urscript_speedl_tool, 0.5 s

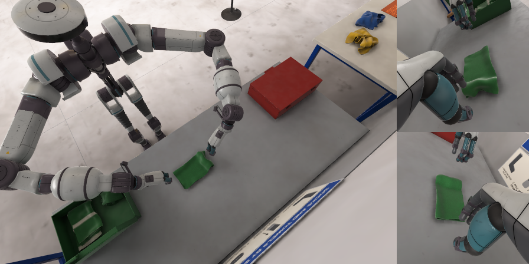R -283 1035 196, 3 100 1, 98 -3 20, 40, tips 21 28 153, 30 88 155, 6 89 155. L 23 1039 392, -3 100 -5, 56 6 83, 45, tips 22 -25 153, 30 -91 155, 6 -91 155. Base. Camera 1988, -6 90 42, 100 7 0

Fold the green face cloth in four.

speedl(in_tool([0.024, 0.132, 0.079, 0.01, 0.02, -0.46]), a=5) # right
rq_move(168) # right
set_thumb([0.000, 0.000, 0.000]) # right
set_index([0.000, 0.000, 0.000]) # right
set_middle([0.000, 0.000, 0.000]) # right
speedl(in_tool([-0.005, 0.033, -0.020, 0.04, 0.00, 0.01]), a=5) # left
rq_move(158) # left
set_thumb([0.000, 0.000, 0.000]) # left
set_index([0.000, 0.000, 0.000]) # left
set_middle([0.000, 0.000, 0.000]) # left
set_base([0.000, 0.000, 0.000])
